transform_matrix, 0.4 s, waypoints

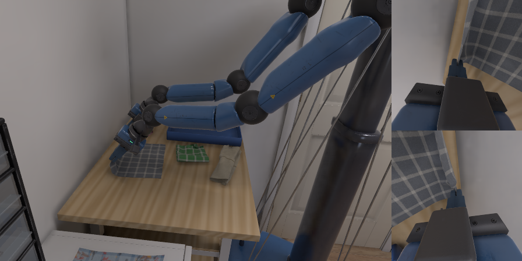R 738 -166 74, 64 3 -77, 77 -1 64, 3. L 735 41 74, 64 -2 -77, -77 -1 -64, 2. Base. Camera 480 828 583, -3 -90 -44, -100 0 6
right matrix: -0.014 0.769 0.639 0.738 1.000 -0.006 0.029 -0.166 0.026 0.640 -0.768 0.074; gripper: 0.003
left matrix: -0.011 -0.770 0.638 0.735 -1.000 -0.005 -0.024 0.041 0.022 -0.638 -0.770 0.074; gripper: 0.002
base: 0.000 0.000 0.000

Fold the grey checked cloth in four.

right matrix: -0.025 0.845 0.535 0.697 0.999 0.002 0.043 -0.166 0.035 0.535 -0.844 0.074; gripper: 0.004
left matrix: 0.008 -0.843 0.538 0.691 -1.000 -0.008 0.003 0.043 0.001 -0.538 -0.843 0.073; gripper: 0.003
